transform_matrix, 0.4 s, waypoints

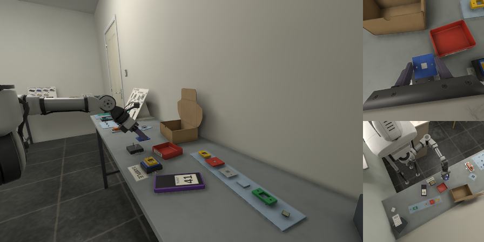R 692 297 74, 63 -12 -77, -18 -98 1, 55. Camera 318 -381 328, 66 71 -24, 73 -69 -2
matrix: 0.759 -0.180 0.626 0.692 -0.134 -0.984 -0.120 0.297 0.637 0.008 -0.771 0.074; gripper: 0.055

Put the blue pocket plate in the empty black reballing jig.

matrix: 0.759 -0.179 0.626 0.693 -0.135 -0.984 -0.118 0.300 0.637 0.006 -0.771 0.072; gripper: 0.053
